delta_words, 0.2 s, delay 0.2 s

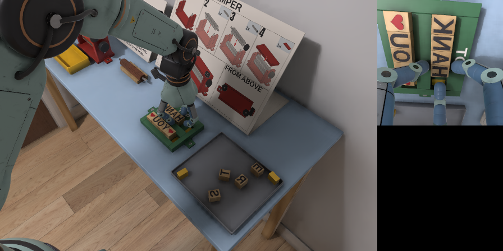R -39 653 540, 0 100 -1, 96 1 28, 33, tips 0 -26 147, 23 13 147, -18 10 144. Base. Camera 687, -2 79 62, 100 3 0

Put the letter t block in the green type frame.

R right 7 up 23 near 9 ccw 10 open 3t500500500i501501500m497502502 B500500500
